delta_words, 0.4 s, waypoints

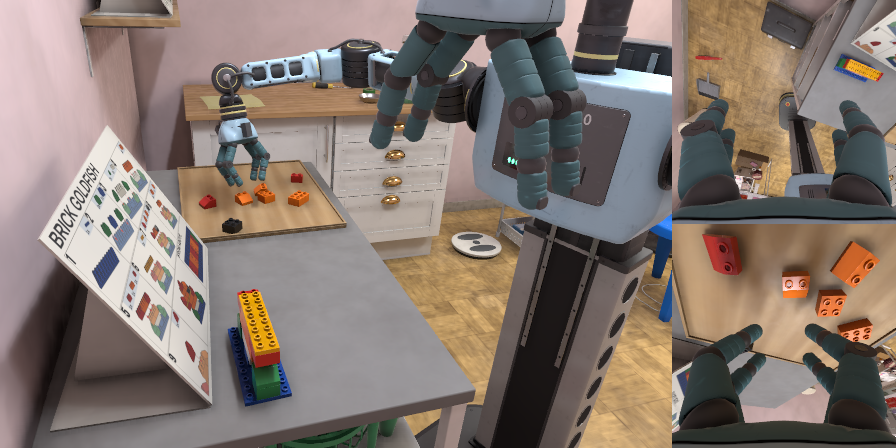R -190 423 1066, 19 96 -23, 75 1 66, 43, tips 19 -30 131, 19 30 131, -19 30 131, -19 -29 131. L 95 105 331, 0 100 0, -61 0 79, 112, tips 19 66 131, 19 -66 131, -19 -66 131, -19 66 131. Base. Camera 511, 2 45 89, 100 -4 0

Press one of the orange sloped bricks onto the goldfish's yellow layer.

R left 5 down 20 away 27 ccw 2 tipright 1 open 1t500500500i500500500m500500500r500500500 L right 0 B500500500
